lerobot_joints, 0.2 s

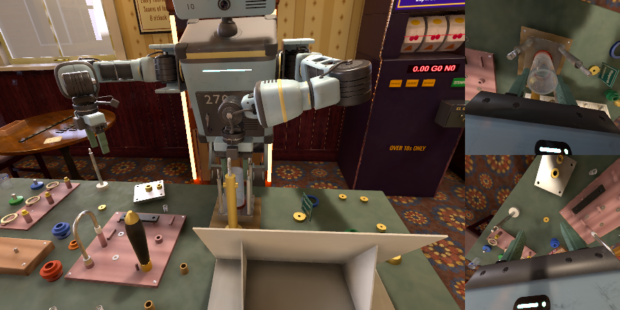R joints 119 88 -96 126 -89 92 -110, 347 -419 994, 0 -1 -100, 53 85 -1, 70. L joints 113 21 -103 113 87 -78 91, 387 45 922, 0 0 -100, 1 100 0, 51. Torso joints 454. Base. Camera 1042 137 1346, -87 -13 -47, -12 99 -5
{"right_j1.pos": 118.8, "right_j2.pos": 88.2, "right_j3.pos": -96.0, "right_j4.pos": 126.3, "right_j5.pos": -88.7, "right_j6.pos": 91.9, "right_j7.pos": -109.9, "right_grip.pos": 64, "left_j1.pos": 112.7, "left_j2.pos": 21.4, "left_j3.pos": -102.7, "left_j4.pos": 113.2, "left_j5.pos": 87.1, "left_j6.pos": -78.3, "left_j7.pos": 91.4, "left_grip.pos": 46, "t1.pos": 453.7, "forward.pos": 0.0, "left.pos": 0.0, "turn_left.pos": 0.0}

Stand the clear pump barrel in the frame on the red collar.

{"right_j1.pos": 118.8, "right_j2.pos": 88.2, "right_j3.pos": -96.0, "right_j4.pos": 126.3, "right_j5.pos": -88.7, "right_j6.pos": 91.9, "right_j7.pos": -109.9, "right_grip.pos": 64, "left_j1.pos": 112.4, "left_j2.pos": 21.4, "left_j3.pos": -102.9, "left_j4.pos": 113.1, "left_j5.pos": 86.7, "left_j6.pos": -78.1, "left_j7.pos": 91.4, "left_grip.pos": 37, "t1.pos": 453.7, "forward.pos": 0.0, "left.pos": 0.0, "turn_left.pos": 0.0}
